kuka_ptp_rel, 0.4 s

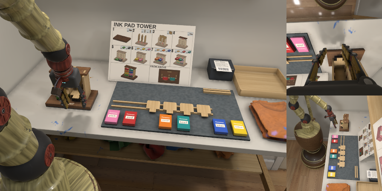R joints -23 -22 30 130 -1 26 4, 372 146 78, 26 11 -96, -34 94 1, 58. Torso joints 70. Base. Camera -203 -417 662, 74 34 -58, 43 -90 3

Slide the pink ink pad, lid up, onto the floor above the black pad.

PTP_REL {A1 16.02, A2 5.02, A3 -1.53, A4 -4.15, A5 3.33, A6 10.63, A7 -18.59}
GRIP(57.8)
